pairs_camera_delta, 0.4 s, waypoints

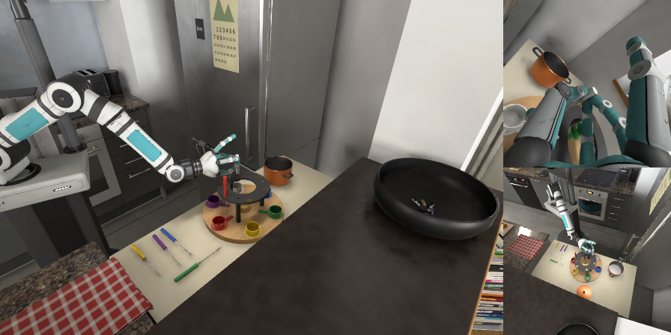R -65 -34 1121, 90 -20 39, 44 51 -74, 9, tips 0 -13 146, 90 -30 145, 7 10 145, -7 10 146, -97 -31 142. Base. Camera 809, 0 -83 -55

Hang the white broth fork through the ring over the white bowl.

position x=+1 y=-1 z=+0 rotation rx=+0.0 ry=+0.0 rz=+0.1 grip=+1 thumb thumb_x=+0 thumb_y=-1 thumb_z=+0 index index_x=+0 index_y=+0 index_z=+0 middle middle_x=+1 middle_y=+0 middle_z=+0 ring ring_x=+0 ring_y=+1 ring_z=+0 little little_x=-1 little_y=+0 little_z=+0 | base forward=+0 left=+0 turn_left=+0.0
